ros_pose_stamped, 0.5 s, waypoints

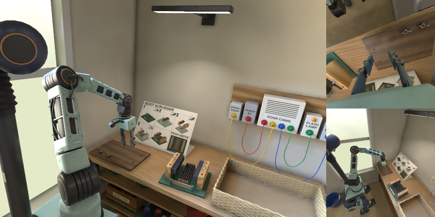R 505 111 902, 15 -3 -99, 17 99 0, 54. Base. Camera -382 -436 1481, 88 35 -32, 39 -92 8
pose: {position: {x: 0.5046, y: 0.1111, z: 0.9023}, orientation: {x: 0.085, y: 0.993, z: -0.009, w: 0.076}}
gripper: {position: 0.0545}
base: {forward: 0.0000, left: 0.0000, turn_left: 0.000}

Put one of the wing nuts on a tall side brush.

pose: {position: {x: 0.4909, y: 0.2206, z: 0.8744}, orientation: {x: 0.117, y: 0.993, z: -0.001, w: 0.017}}
